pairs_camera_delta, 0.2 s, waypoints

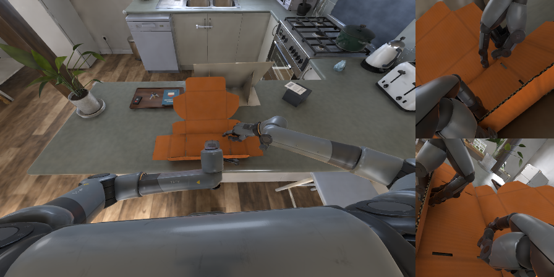R 144 6 722, -15 47 87, -86 -49 12, 0, tips 36 77 94, 30 110 121, 6 40 65, -13 37 59. L 32 83 679, 1 54 84, 0 84 -54, 0, tips 17 -30 122, 23 -44 123, 6 -44 121, -12 -44 120. Base. Head -4 57. Camera 651, 0 -54 -84

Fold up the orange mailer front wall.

R: position x=-12 y=+27 z=+33 rotation rx=-0.2 ry=+0.0 rz=+0.1 thumb thumb_x=+0 thumb_y=+0 thumb_z=+0 index index_x=+0 index_y=-1 index_z=+0 middle middle_x=+0 middle_y=+0 middle_z=+1 ring ring_x=+0 ring_y=+0 ring_z=+0 | L: position x=+0 y=+0 z=+0 rotation rx=-0.1 ry=+0.1 rz=+0.0 thumb thumb_x=+5 thumb_y=-33 thumb_z=-14 index index_x=-2 index_y=+22 index_z=-13 middle middle_x=+0 middle_y=+12 middle_z=-8 ring ring_x=+0 ring_y=+2 ring_z=-1 | base forward=+1 left=+0 turn_left=+0.0
